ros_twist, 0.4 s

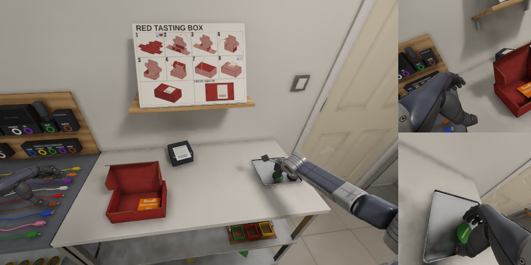R 594 -459 840, 3 -2 -100, 87 -50 4, 63, tips 15 8 124, 21 86 125, 4 86 125, -13 87 122, -27 87 110. L 497 432 1018, 17 -36 -92, -98 6 -20, 80, tips 15 0 125, 21 -94 125, 4 -94 125, -13 -94 122, -27 -94 107. Base. Head -7 36. Camera 121 -10 1477, 81 -10 -58, -12 -99 0

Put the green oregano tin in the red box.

right_twist: {linear: {x: 0.000, y: 0.000, z: 0.000}, angular: {x: 0.00, y: 0.00, z: 0.00}}
right_gripper: {position: 0.053}
right_thumb: {thumb_x: 0.001, thumb_y: 0.021, thumb_z: 0.000}
right_index: {index_x: 0.000, index_y: -0.023, index_z: 0.000}
right_middle: {middle_x: 0.000, middle_y: -0.021, middle_z: 0.000}
right_ring: {ring_x: 0.000, ring_y: -0.019, ring_z: 0.000}
right_little: {little_x: 0.002, little_y: -0.020, little_z: 0.001}
left_twist: {linear: {x: 0.000, y: 0.000, z: 0.000}, angular: {x: 0.00, y: 0.00, z: 0.00}}
left_gripper: {position: 0.079}
left_thumb: {thumb_x: 0.000, thumb_y: 0.000, thumb_z: 0.000}
left_index: {index_x: 0.000, index_y: 0.000, index_z: 0.000}
left_middle: {middle_x: 0.000, middle_y: 0.000, middle_z: 0.000}
left_ring: {ring_x: 0.000, ring_y: 0.000, ring_z: 0.000}
left_little: {little_x: 0.000, little_y: 0.000, little_z: 0.000}
cmd_vel: {linear: {x: 0.000, y: 0.000}, angular: {z: 0.000}}
head: {pan: 0.00, tilt: 0.00}
